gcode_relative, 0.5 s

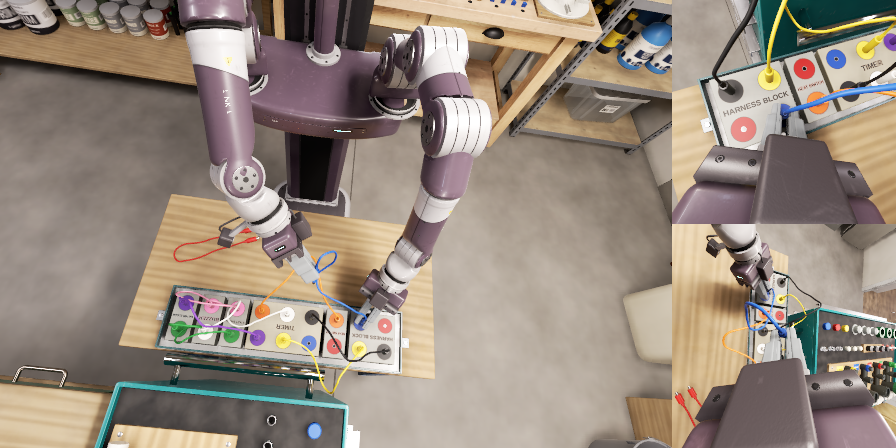R 530 29 281, 36 53 -76, 83 19 53, 10. L 570 171 62, 56 -31 -76, -49 -87 -1, 11. Base. Camera 706 28 873, -42 6 -90, -8 99 11

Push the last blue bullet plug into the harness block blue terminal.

T1 G91 G1 X0.1 Y0.0 Z0.0 A0.0 B0.0 C0.0 S0.1
T2 G91 G1 X0.0 Y0.0 Z0.0 A0.2 B0.3 C0.0 S30.4
